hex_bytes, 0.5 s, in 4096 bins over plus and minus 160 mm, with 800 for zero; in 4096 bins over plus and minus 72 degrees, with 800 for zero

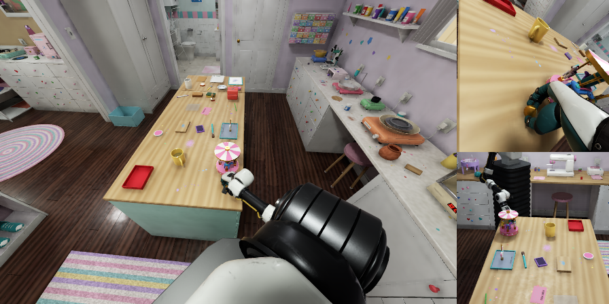R -5 789 465, 0 100 0, -63 0 77, 19, tips 15 30 124, 24 64 125, 6 64 125, -10 43 56, -22 42 50. Base. Head -44 47. Camera 803, 0 73 69, 100 0 0

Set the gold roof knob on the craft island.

7EF808806800800800C987F070384181488382180387A829800800800800800800800800800800800
